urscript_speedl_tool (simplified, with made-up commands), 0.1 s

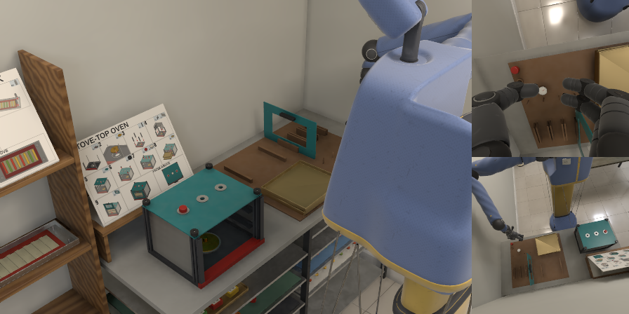R 507 1260 2156, -1 100 0, -84 -1 -55, 38, tips 0 -31 159, 15 29 160, -15 30 160. Base. Camera 1440, -1 54 84, 100 2 0

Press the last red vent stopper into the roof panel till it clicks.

speedl(in_tool([-0.024, -0.270, 0.094, -0.01, 0.05, -0.01]), a=5)
rq_move(192)
set_thumb([0.000, 0.000, 0.000])
set_index([0.000, 0.000, 0.000])
set_middle([0.000, 0.000, 0.000])
set_base([0.000, 0.000, 0.00])
